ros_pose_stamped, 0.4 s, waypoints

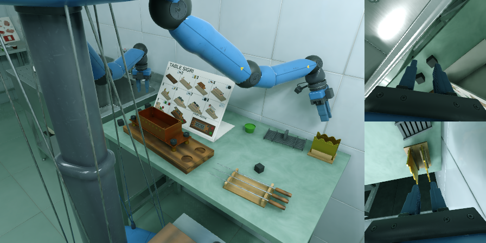R 462 -740 173, -18 -43 -88, 92 -38 0, 25. L 591 171 106, -1 0 -100, 20 -98 0, 36. Base. Camera -608 -497 704, 81 29 -51, 34 -94 0
right_pose: {position: {x: 0.4616, y: -0.7401, z: 0.1733}, orientation: {x: 0.807, y: 0.539, z: -0.202, w: 0.134}}
right_gripper: {position: 0.0247}
left_pose: {position: {x: 0.5911, y: 0.1706, z: 0.1065}, orientation: {x: -0.995, y: -0.099, z: 0.004, w: 0.000}}
left_gripper: {position: 0.0361}
base: {forward: 0.0000, left: 0.0000, turn_left: 0.000}

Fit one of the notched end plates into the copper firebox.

right_pose: {position: {x: 0.4590, y: -0.7649, z: 0.1810}, orientation: {x: 0.792, y: 0.554, z: -0.212, w: 0.145}}
left_pose: {position: {x: 0.5914, y: 0.1705, z: 0.1067}, orientation: {x: -0.995, y: -0.099, z: 0.004, w: 0.000}}
base: {forward: -0.0007, left: 0.0002, turn_left: -0.001}
